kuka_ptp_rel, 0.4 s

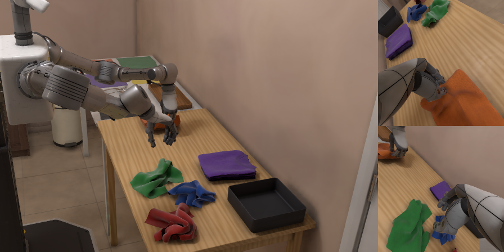R joints 108 106 -136 144 35 -38 71, 472 -360 973, 0 0 -100, 98 22 0, 39, tips 14 23 134, 25 78 135, 7 78 135, -12 79 131. L joints 56 25 -47 91 66 -94 -28, 637 63 850, 1 40 -92, 2 92 40, 0, tips 18 -44 133, 25 -62 136, 6 -60 134, -11 -56 131. Torso joints 699. Base. Camera 19 -1720 1747, 35 83 -44, 93 -37 4

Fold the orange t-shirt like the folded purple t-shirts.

R: GRIP(39.0)
L: PTP_REL {A1 0.05, A2 2.86, A3 3.79, A4 3.14, A5 3.63, A6 -1.33, A7 -0.24}
L: GRIP(0.0)
